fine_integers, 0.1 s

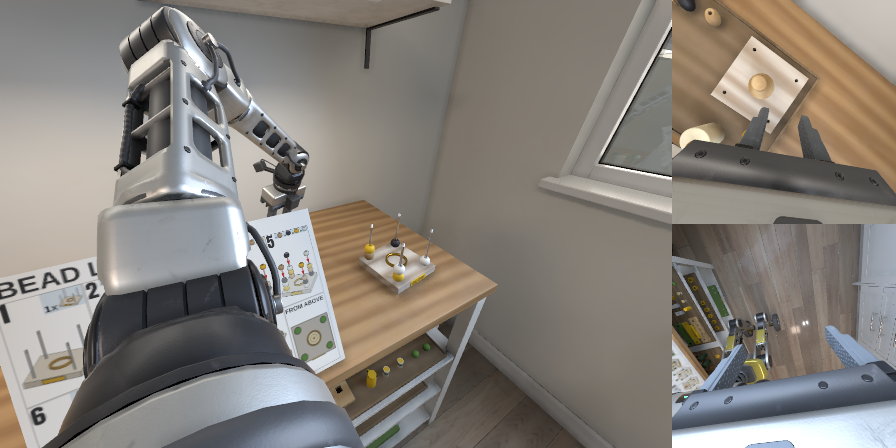R 305 -352 446, 0 0 -100, 0 -100 0, 110. L 226 701 133, -16 37 -92, 92 40 0, 42. Base. Head 62 30. Camera 83 80 467, 41 77 -50, 88 -47 0
30482,-35162,44601,31411,-10,-9,11000,22609,70141,13269,-15245,-23207,-3189,4218,0,0,0,10800,5184

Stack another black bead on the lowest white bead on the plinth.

30495,-35159,44597,31403,-9,-7,11000,17945,72361,12469,-13426,-24169,-2806,4218,-1,-1,0,10781,5192
